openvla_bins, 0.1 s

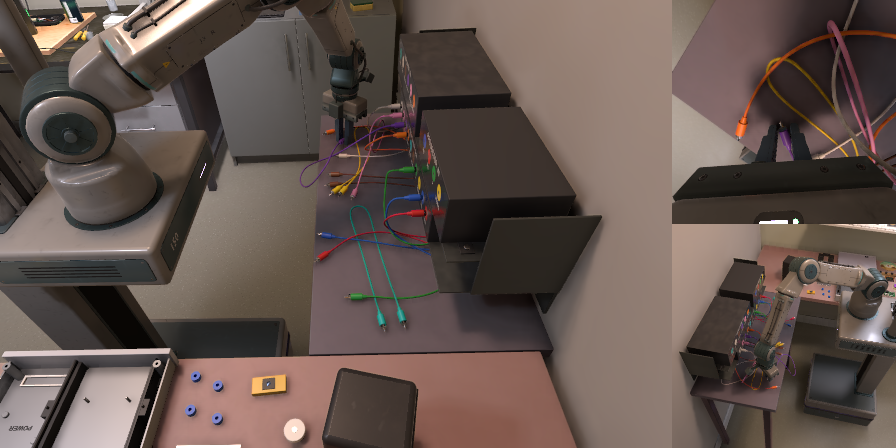R 21 -231 1106, -1 75 67, 77 43 -47, 18. Base. Camera 1427, -4 -71 -70

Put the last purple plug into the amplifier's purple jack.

127 130 127 134 133 124 42 128 128 128
